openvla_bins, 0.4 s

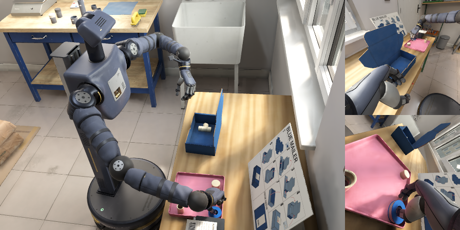R 176 381 1311, 35 75 57, 31 -66 68, 25, tips 15 27 124, 24 67 125, 6 67 126, -10 40 66, -21 39 59. L 43 -101 1671, -37 85 38, -65 -52 55, 32, tips 15 -23 124, 21 -70 125, 4 -71 126, -12 -71 122, -27 -73 109. Base. Camera 1961, -9 -75 -65

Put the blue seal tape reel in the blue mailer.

128 128 128 128 128 128 40 128 135 126 128 126 127 128 124 126 128 128 127 128 128 127 128 128 128 128 128 128 85 128 128 128 128 128 128 128 128 128 128 128 128 128 128 128 128 128 128
